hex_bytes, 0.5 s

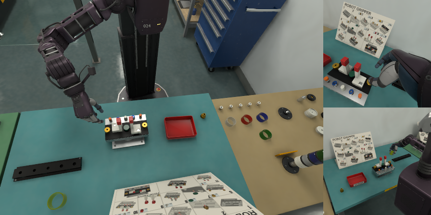R -171 547 282, 42 91 8, 19 0 -98, 18, tips 13 18 104, 13 60 105, 6 36 62, -8 34 55, -18 33 50. Base. Camera 749, 9 85 52, 99 -10 0

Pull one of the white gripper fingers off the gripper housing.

83385790C800800800FA780887C7F18017967F18008007E57F87FF7F27FD8037EC800800800
